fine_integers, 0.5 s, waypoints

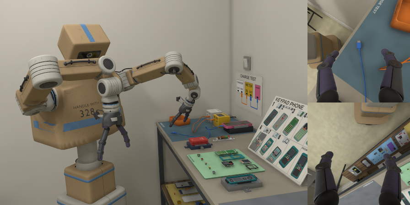R 369 -178 187, 0 0 -100, 0 100 0, 126, tips 0 -74 146, 0 74 147. L 182 561 78, -55 8 -83, 14 99 0, 112, tips 0 67 148, 0 -61 149. Base. Camera 1127 -938 581, -59 78 -21, 81 59 -5
36865,-17758,18694,-3,-31397,18,12610,0,-7441,14611,0,7366,14673,18165,56124,7769,-1796,-25518,-556,11179,0,6737,14758,0,-6103,14884,0,0,0

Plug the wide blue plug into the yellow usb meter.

36867,-17746,18695,-4,-31389,24,12610,0,-7436,14613,0,7360,14675,18175,56132,7763,-1797,-25518,-555,3854,0,3252,15075,0,-2132,14695,-11,4,0
